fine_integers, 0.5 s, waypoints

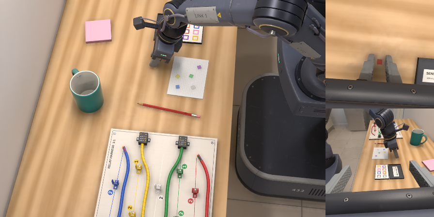R 444 -173 229, -1 95 -30, 100 3 4, 110. L 539 149 15, 34 0 -94, 1 -100 0, 20. Camera 382 950 1165, 9 -49 -87, -99 -12 -3
44435,-17321,22878,-13938,-14741,-10661,11000,53929,14929,1466,-30946,-103,-5376,1985

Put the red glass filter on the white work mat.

44477,-17320,22853,-13939,-14749,-10663,11000,53986,14942,1415,-30965,-98,-5332,870
